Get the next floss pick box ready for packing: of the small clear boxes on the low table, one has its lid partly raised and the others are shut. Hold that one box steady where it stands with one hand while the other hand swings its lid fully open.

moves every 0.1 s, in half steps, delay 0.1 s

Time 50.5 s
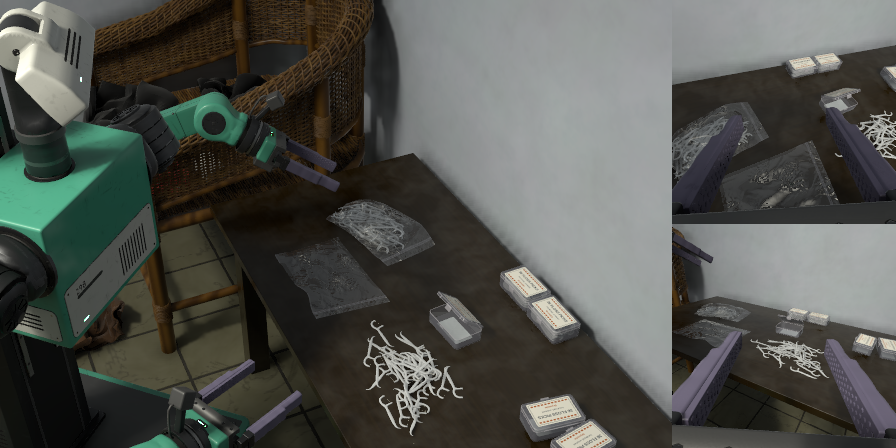C538 R475745477565507576576502435080e364743430 L497738593587550496507481402080e376729591

hold
R500498500
R506492500504502499500
R517484500508504497500
R530474502511506496500e522510501
R541464503517508494500e530512500
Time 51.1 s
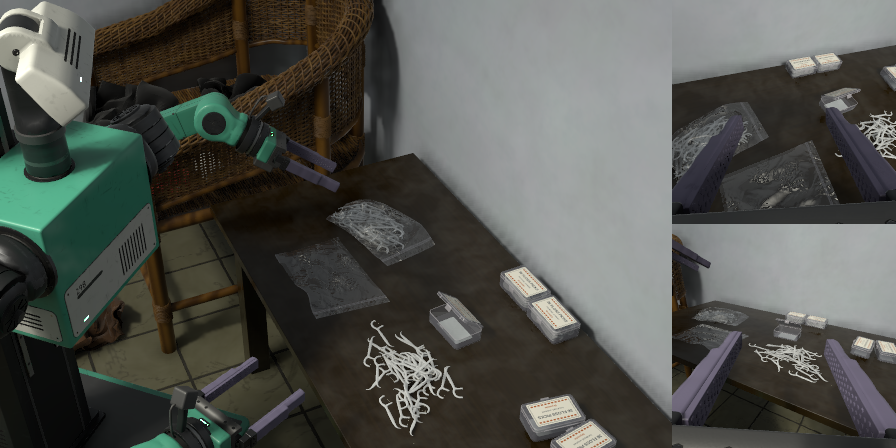C538 R478743477567503575574504433080e367744430 L497738593587550496507481402080e376729591

R550456504521508493500e537516504
R557448506525510493500e547518507
R565442511528510495500e554518509
R570438518531508498500e565516509
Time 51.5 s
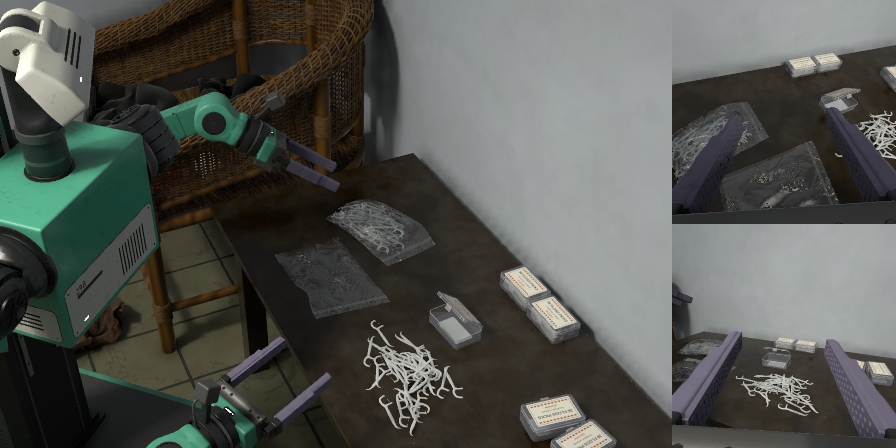C538 R490733478571488569571512430080e377748431 L497738593587550496507481402080e376729591

R575436527532506500500e574512510
R577438539528504503500e582506510
R578440553525502506500e589496511
R575444569521498512500e593486512
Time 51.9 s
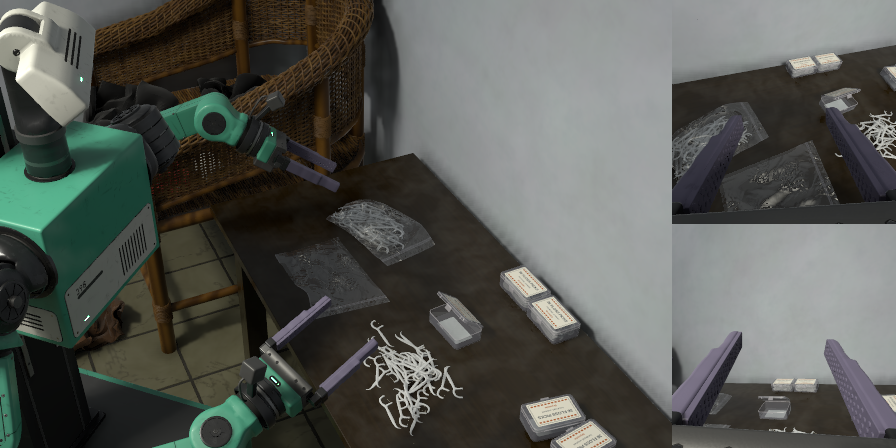C538 R506719485573473563569528433080e396749433 L497738593587550496507481402080e376729591

R568452586513494514500e598476513 L498498501
R563464601506492517500e598464513
R554476613497490522500
R543490616487490524500
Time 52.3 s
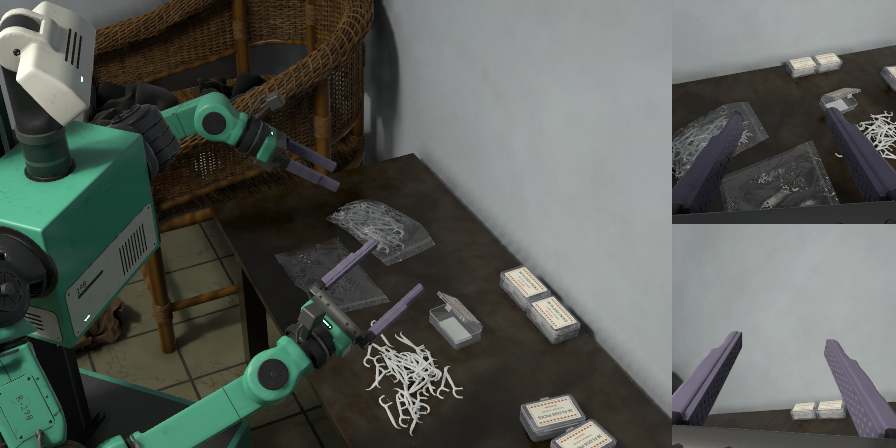C538 R522710505572476565568541440080e417741437 L497738593587550496507481402080e376729590

R533506613478494522500
R527520607472496523500e576428518
R520534593465498521500e567426521
R515546573460500518500
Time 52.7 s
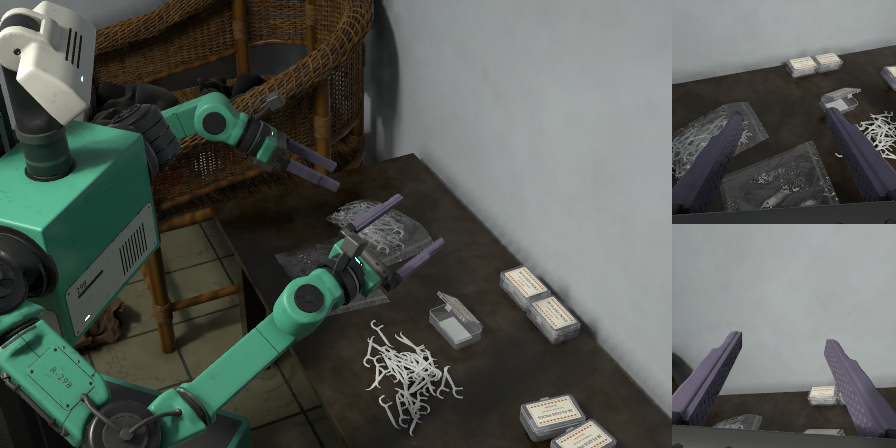C538 R529713530571499570564542436080e434727441 L497738593587550496507481402080e376729590

R515550550457504515500
R516550526456508513500
R517546507456512509500
R518538492460512506500
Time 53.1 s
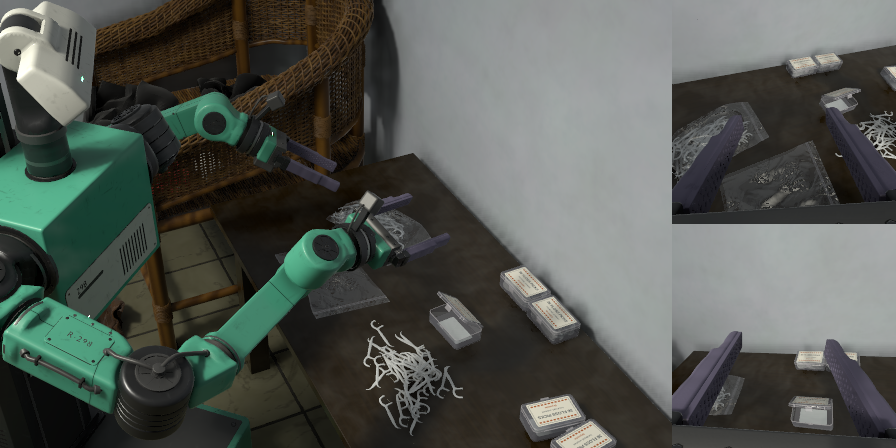C538 R533724539572528563558526422080e443710446 L497738593587550496507481402080e376729590

R519528481463512504500
R517520477470512504500e514448521
R513514476477510502500e510458516
R510508480483508500500e506466511
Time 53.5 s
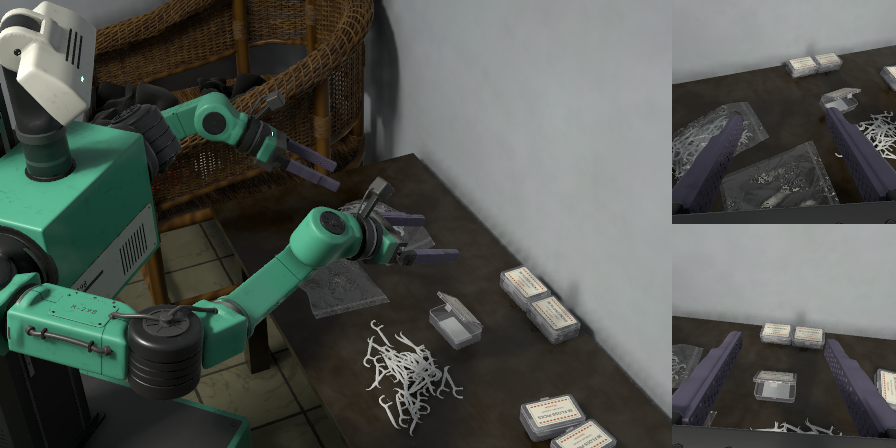C538 R538730535576544547550506414080e445700450 L497738593587550496507481402080e376729590

R506502487489506500500e503482509
R502500493
R499498496498500501500
R497498499
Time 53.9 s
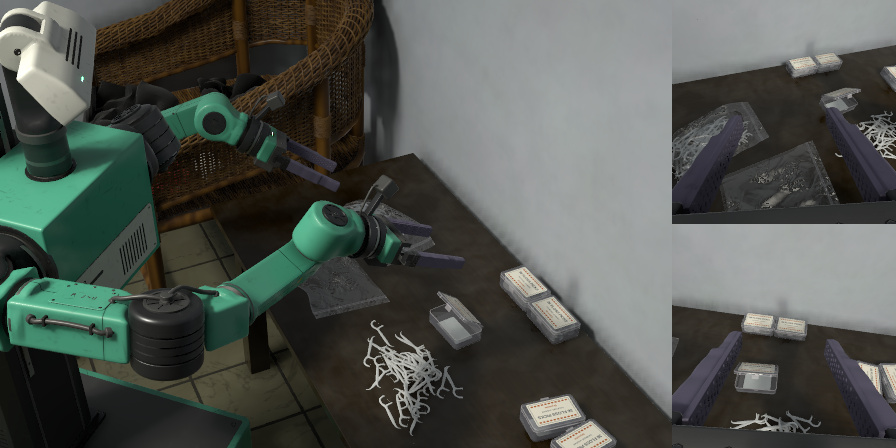C538 R539731533578547541547500412080e446697451 L497738593587550496507481402080e376729590

hold
hold
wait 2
R496496499
hold
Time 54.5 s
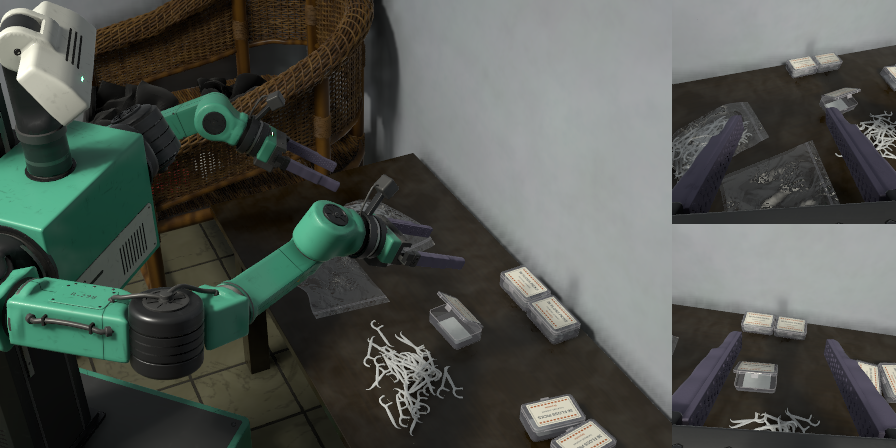C538 R539731533578547542547500412080e446697451 L497738593587550496507481402080e376729590

hold
hold
R499498498500500500460 L513492483503506501460e523516517
R497498499500500500460 L529484467507514502460e550530534
R497498499500500500460 L542480458510518503460e573538546
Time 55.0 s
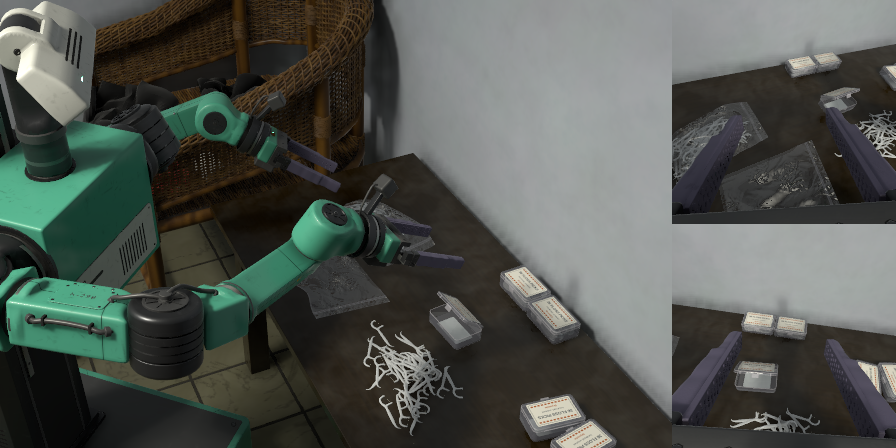C538 R539731533578547542547500412078e446697451 L499737590586550494503482402080e381733594

R497498499500500500460 L549476451510520503460e590526558
R500498500500500500479 L556472440511524502460
L562470434512528504500
L562470434512528504500
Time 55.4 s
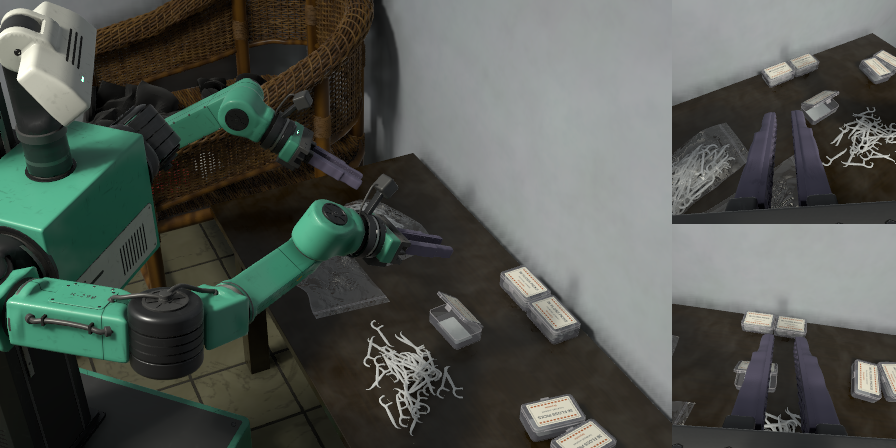C538 R539731533578548541547500412019e446697451 L511732579583553484487490401000e404733609

R497498499 L557470438511526502500
L549474445510522503500
L541478454507520502500
L532482465506516500500
